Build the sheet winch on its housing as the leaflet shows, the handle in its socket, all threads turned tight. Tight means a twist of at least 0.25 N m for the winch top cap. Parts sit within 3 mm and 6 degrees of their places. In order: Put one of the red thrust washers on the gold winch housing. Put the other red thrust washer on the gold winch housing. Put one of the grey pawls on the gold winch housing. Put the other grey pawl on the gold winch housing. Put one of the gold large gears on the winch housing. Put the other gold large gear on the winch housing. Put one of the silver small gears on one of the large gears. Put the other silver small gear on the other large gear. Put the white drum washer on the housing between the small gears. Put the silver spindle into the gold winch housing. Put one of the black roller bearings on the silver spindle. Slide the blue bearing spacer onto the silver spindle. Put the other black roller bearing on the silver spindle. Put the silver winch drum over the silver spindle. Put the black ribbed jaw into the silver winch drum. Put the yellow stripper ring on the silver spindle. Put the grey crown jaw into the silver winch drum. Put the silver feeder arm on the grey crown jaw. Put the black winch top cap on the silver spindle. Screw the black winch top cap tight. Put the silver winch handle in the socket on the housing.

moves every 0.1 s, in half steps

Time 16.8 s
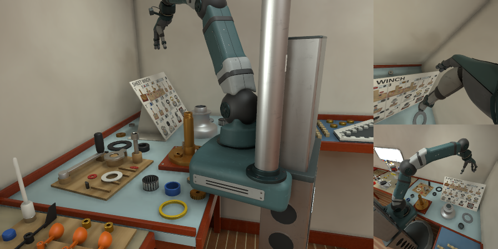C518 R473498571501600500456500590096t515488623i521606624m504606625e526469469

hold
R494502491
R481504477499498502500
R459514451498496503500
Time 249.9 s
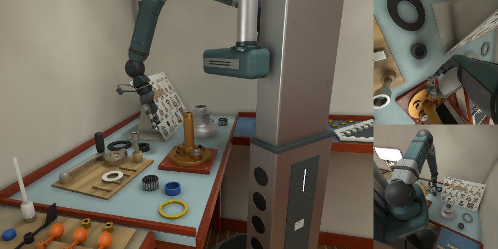C518 R473573483533570437517562577015t515526624i516567626m507544566e495437490

R552504476520544468500
R554506477523542467500i500494498
R557506476525540466500
R557508476530538467500
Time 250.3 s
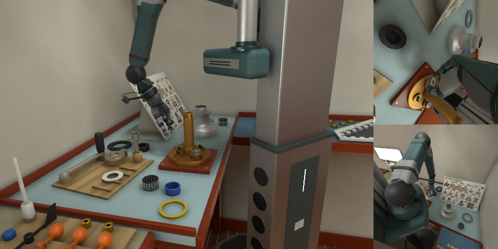C518 R485574478530573439552540575015t515525624i515566625m507544566e493440486

R554510477532536468500t500506499i501494499
R557512476536532468500
R556514478536528468500
R542516486529518476500t500505499
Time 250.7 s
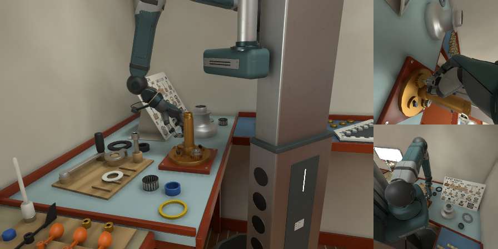C518 R496577474536580452574508567015t515526624i515567626m507544566e490446479

R526516492519510484500
R512510496
hold
R500500500500500500500
hold
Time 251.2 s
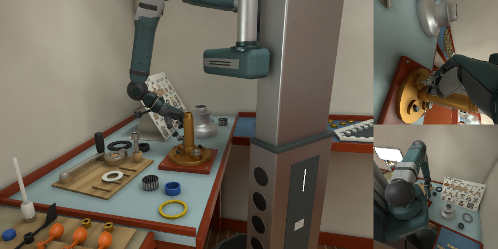C518 R499579473538581455576500565015t515525624i515566626m507544566e489450477

hold
R498506499
R498512496500498500500
R498514496
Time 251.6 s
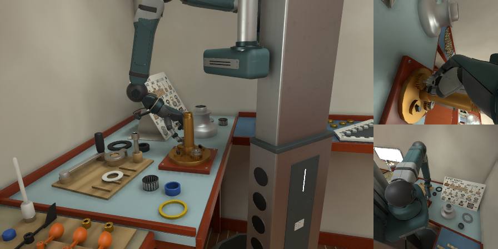C518 R498580473539581456575500566015t515525624i515566626m507544566e488452476

R499512497
hold
R500502500
hold
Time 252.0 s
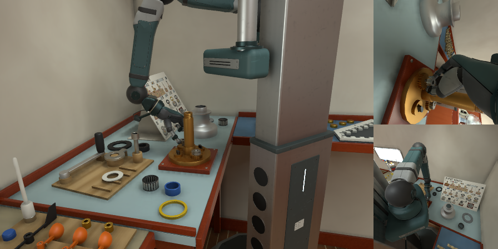C518 R498582473539581456575500566015t515525624i515566626m507544566e488453476

hold
hold
hold
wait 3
R501504498
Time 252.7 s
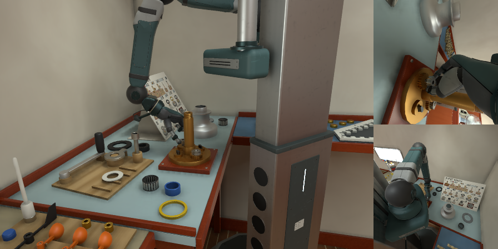C518 R498582473539581456575500566015t515525624i515566626m507544566e488453476

R501510498
R500514500
R500514500
hold
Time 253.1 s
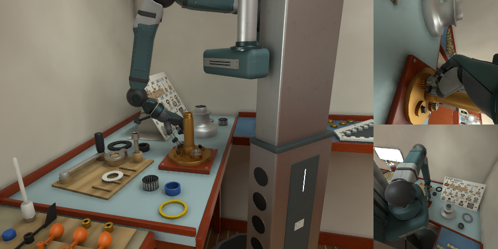C518 R498585472539581456575500566015t515526624i515566626m507544566e487456476

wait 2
R502500501t500503499i500497499
Rt499500500i500499500
Rt500498500i500502500
Rt500496500i500504500
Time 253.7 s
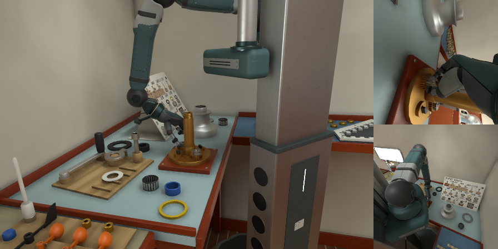C518 R498585473539581456575500566018t515524624i515568626m507544566e487456476

Rt500494500i500508500m500500502
Rt500496500i500506500
Rt500498500m500499505
Rm500499505
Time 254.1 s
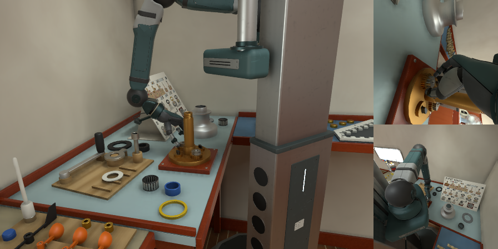C518 R498585473539581456575500566025t515519624i515574626m507544570e487456476

Rm500500505
Ri500499500
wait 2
Rt500499500i500503499m500500501
Rt500486501i500518498m499504513
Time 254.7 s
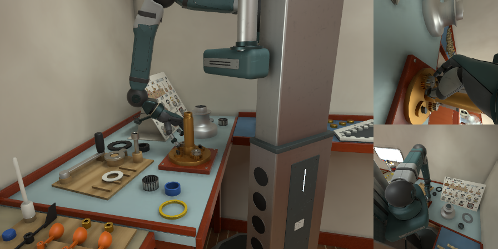C518 R498585473539581456575500566025t515519624i515574625m507544574e487456476

Rt500466497i502537493m498524534
Rt500453486i505544486m497564537
Rt500460482i506536484m499578519
Rt499477486i504521488m500557501
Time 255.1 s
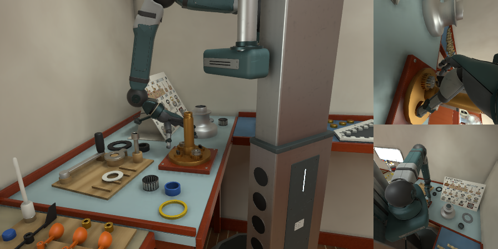C518 R498585473539581456575500566096t515473615i520620613m504601617e487456476

Rt500491493
Rt501497496m500511495
Rm500506497
R498492499
